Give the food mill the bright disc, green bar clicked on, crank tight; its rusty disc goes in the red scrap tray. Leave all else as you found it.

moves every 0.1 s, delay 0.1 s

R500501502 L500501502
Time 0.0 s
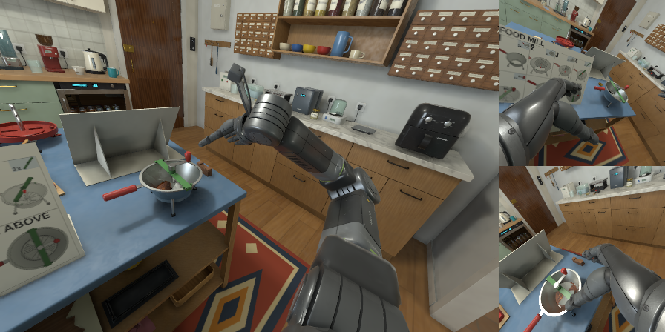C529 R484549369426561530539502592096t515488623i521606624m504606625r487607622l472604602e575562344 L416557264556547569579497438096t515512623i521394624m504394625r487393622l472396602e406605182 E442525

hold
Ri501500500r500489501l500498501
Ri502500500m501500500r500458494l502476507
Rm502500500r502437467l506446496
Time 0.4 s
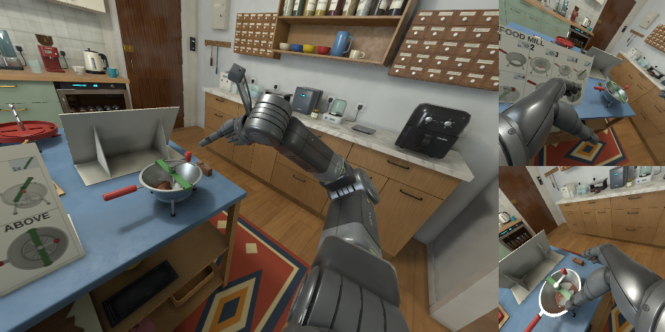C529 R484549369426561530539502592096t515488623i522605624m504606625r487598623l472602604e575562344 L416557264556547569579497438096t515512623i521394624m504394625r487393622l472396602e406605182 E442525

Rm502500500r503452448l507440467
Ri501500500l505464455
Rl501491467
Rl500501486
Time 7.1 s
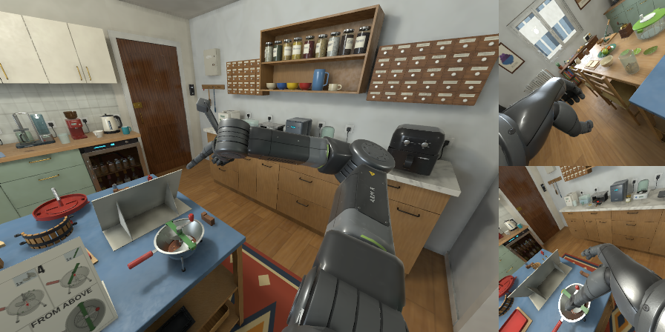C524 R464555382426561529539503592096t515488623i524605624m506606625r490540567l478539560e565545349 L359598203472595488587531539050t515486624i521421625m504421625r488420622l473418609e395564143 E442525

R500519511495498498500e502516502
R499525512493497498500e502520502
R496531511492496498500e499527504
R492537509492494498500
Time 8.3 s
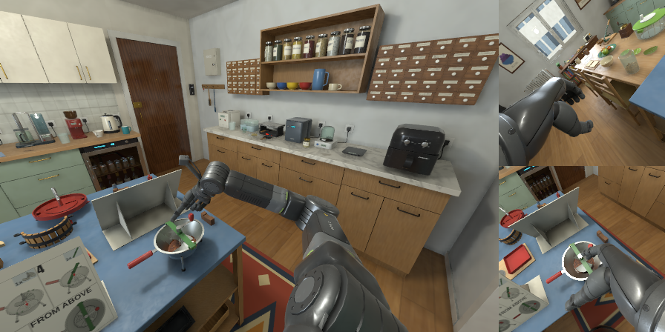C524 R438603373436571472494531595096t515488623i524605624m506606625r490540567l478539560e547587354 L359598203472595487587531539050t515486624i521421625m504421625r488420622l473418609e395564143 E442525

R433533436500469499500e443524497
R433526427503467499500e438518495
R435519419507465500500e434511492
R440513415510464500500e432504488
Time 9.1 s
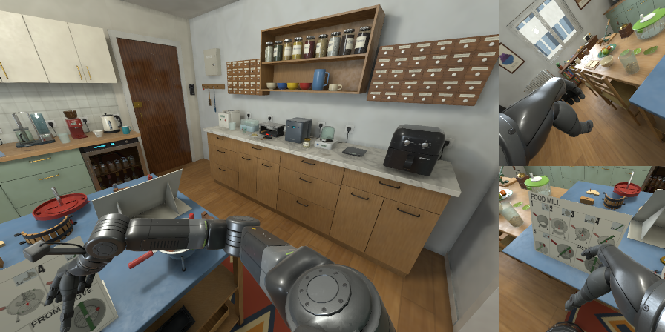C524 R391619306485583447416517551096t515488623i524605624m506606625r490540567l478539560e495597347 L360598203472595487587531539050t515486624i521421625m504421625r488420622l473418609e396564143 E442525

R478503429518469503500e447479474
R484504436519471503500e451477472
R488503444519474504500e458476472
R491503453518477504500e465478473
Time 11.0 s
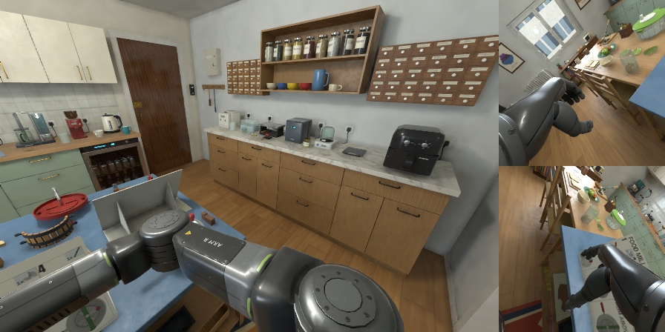C524 R380623258500600500403500476096t515488623i524605624m506606625r490540567l478539560e458576324 L360598203472595488587531539050t515486624i521421625m504421625r488420622l473418609e396564143 E442525

Le506493489
Le505485491
Re496500494 Le506482491
Le507479491
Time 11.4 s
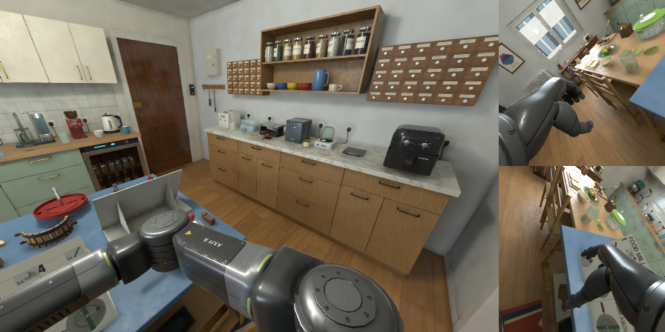C524 R380623258500600500403500476096t515488623i524605624m506606625r490540567l478539560e458576324 L360598203472595487587531539050t515486624i521421625m504421625r488420622l473418609e396561143 E442525

Le507482492
Le507483493
Le507483493
Le508481493
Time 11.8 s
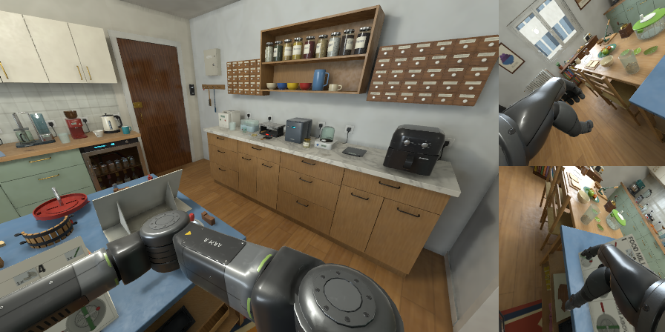C524 R380623258500600500403500476096t515488623i524605624m506606625r490540567l478539560e458577324 L360598203472595487587531539050t515486624i521421625m504421625r488420622l473418609e396553144 E442525

L500500503e508481493
Le508482494
Le508481495
Le508481497
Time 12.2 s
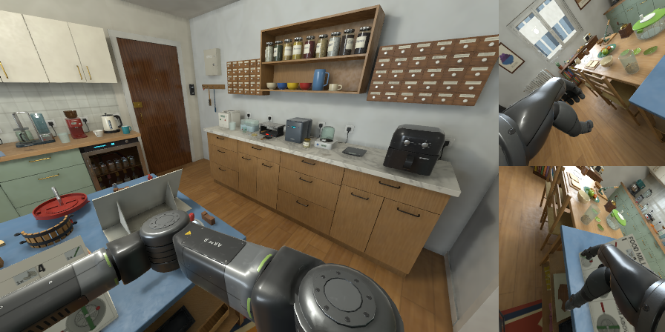C524 R380623258500600500403500476096t515488623i524605624m506606625r490540567l478539560e458577324 L360598203472595488587531539050t515486624i521421625m504421625r488420622l473418609e397543145 E442525

Le508483496
L499500502
hold
hold
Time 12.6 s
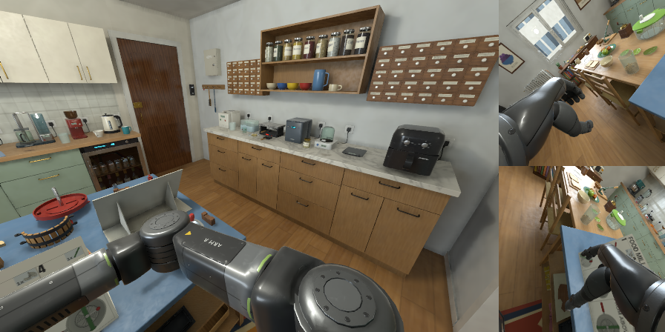C524 R380623258500600500403500476096t515488623i524605624m506606625r490540567l478539560e458577324 L360598204472595488587531539050t515486624i521421625m504421625r488420622l473418609e398535147 E442525

B501500498
B503501492
B505502484
B508504475
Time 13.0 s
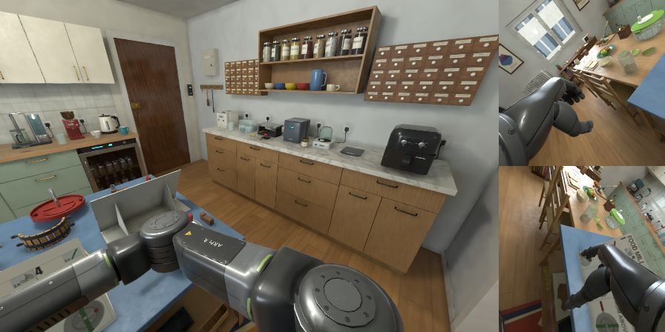C524 R380623258500600500403500476096t515488623i524605624m506606625r490540567l478539560e458577324 L360598204472595488587531539050t515486624i521421625m504421625r488420622l473418609e399535147 E442525

B511505466
B514506458
B517506451
B519507444
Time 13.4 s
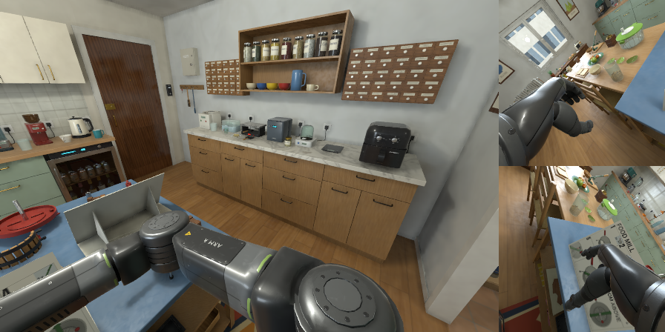C524 R380623258500600501403500476096t515488623i524605624m506606625r490540567l478539560e457577323 L360598204472595488587531539050t515486624i521421625m504421625r488420622l473418609e401535146 E442525

B521507438
B523507432
B525508426
R496503501 B526508423
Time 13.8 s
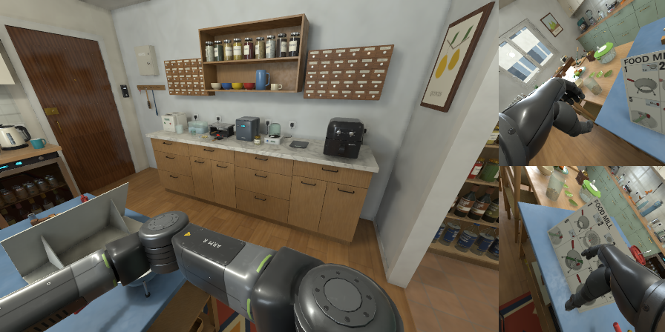C524 R378623258499600500403499476096t515488623i524605624m506606625r490540567l478539560e454577322 L358597203471595488587531539050t515486624i521421625m504421625r488420622l473418609e399536144 E442525

B527508421
B528510419
B528511418
B527511418
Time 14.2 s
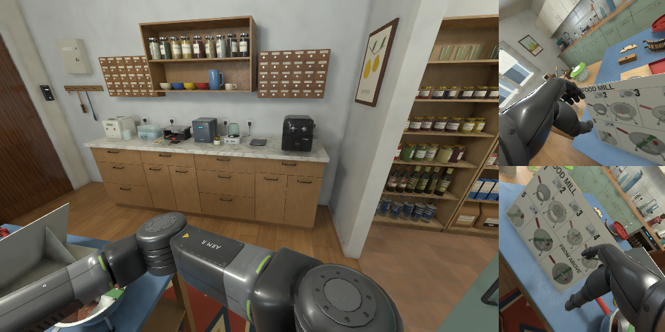C524 R377623258500600500403500476096t515488623i524605624m506606625r490540567l478539560e453577320 L357598203472595487587531539050t515486624i521421625m504421625r488420622l473418609e400536143 E442525

B527510419
B527510421
B526509424
B525509425
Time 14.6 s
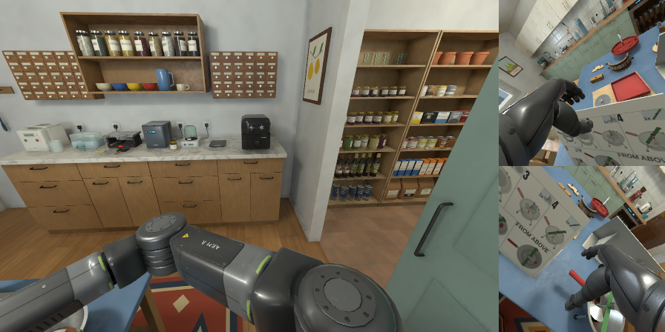C524 R377623258500600500403500476096t515488623i524605624m506606625r490540567l478539560e453577320 L357598203472595488587531539050t515486624i521421625m504421625r488420622l473418609e399536143 E442525

B524509429
B522508435
B519507443
B517506448
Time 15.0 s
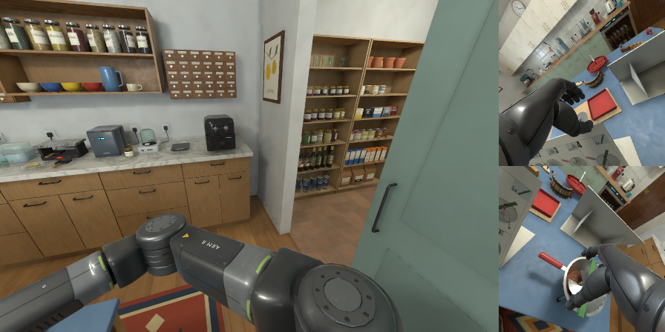C524 R378623257500600500403500476096t515488623i524605624m506606625r490540567l478539560e454577320 L357598203472595487587531539050t515486624i521421625m504421625r488420622l473418609e399536144 E442525

B515506456
B512505464
B510504471
B507503479
